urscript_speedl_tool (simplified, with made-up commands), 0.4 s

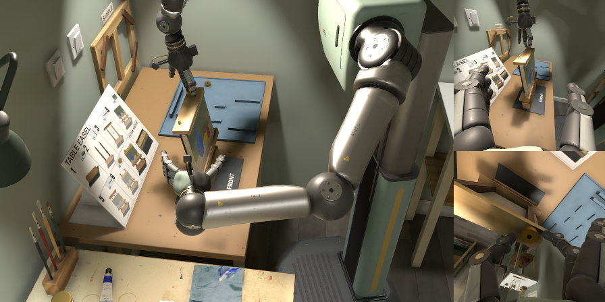R -145 913 1358, 18 98 -3, -41 10 91, 44, tips 0 -32 145, 23 101 131, 0 30 147, -23 103 129. L -112 893 985, -5 15 99, 100 1 5, 126, tips 0 76 145, 23 -74 147, 0 -74 147, -23 -74 147. Base. Camera 1249, -2 66 75, 100 3 0

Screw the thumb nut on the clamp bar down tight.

right: speedl(in_tool([-0.001, 0.000, -0.001, 0.01, 0.00, -0.56]), a=5)
right: rq_move(166)
right: set_thumb([0.000, 0.000, 0.000])
right: set_index([0.000, 0.000, 0.000])
right: set_middle([0.000, 0.000, 0.000])
right: set_ring([0.000, 0.000, 0.000])
left: speedl(in_tool([0.000, 0.000, 0.000, 0.00, 0.00, 0.00]), a=5)
left: rq_move(0)
left: set_thumb([0.000, 0.000, 0.000])
left: set_index([0.000, 0.000, 0.000])
left: set_middle([0.000, 0.000, 0.000])
left: set_ring([0.000, 0.000, 0.000])
set_base([0.000, 0.000, 0.000])
